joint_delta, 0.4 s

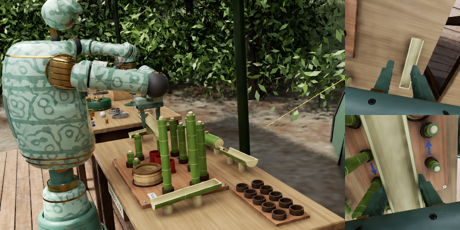R joints 81 15 -89 101 111 -108 31, 400 -5 205, 0 1 -100, -100 0 0, 53. L joints 122 71 -121 110 125 -97 69, 420 382 285, 0 0 -100, -5 100 0, 32. Torso joints 373. Base. Camera -51 -1723 660, 30 93 -23, 94 -32 -8

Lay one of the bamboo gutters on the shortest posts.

R496500495511494505510490 L500500500500500501500500 B500500500
